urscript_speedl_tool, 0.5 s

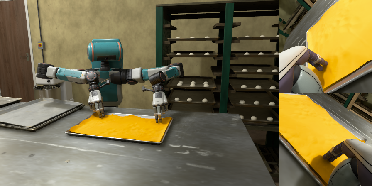R -218 403 1281, 24 97 0, 5 -1 -100, 73, tips 15 4 122, 24 90 123, 7 95 123, -8 31 78, -18 32 70. L 96 404 1186, 13 99 -3, 12 1 99, 67, tips 15 -8 122, 24 -92 122, 6 -89 123, -9 -31 78, -18 -32 70. Camera 424, 0 22 98, 100 2 0

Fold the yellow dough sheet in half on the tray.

speedl(in_tool([0.011, -0.017, 0.002, 0.00, 0.00, 0.00]), a=5) # right
rq_move(94) # right
set_thumb([0.000, 0.011, 0.001]) # right
set_index([0.000, -0.012, -0.001]) # right
set_middle([-0.001, -0.005, -0.002]) # right
set_ring([0.000, 0.000, 0.000]) # right
set_little([0.000, 0.000, 0.000]) # right
speedl(in_tool([-0.006, 0.024, 0.000, 0.00, 0.00, 0.00]), a=5) # left
rq_move(108) # left
set_thumb([0.000, -0.007, 0.000]) # left
set_index([0.001, 0.017, 0.001]) # left
set_middle([0.000, 0.014, 0.000]) # left
set_ring([0.000, 0.000, 0.000]) # left
set_little([0.000, 0.000, 0.000]) # left
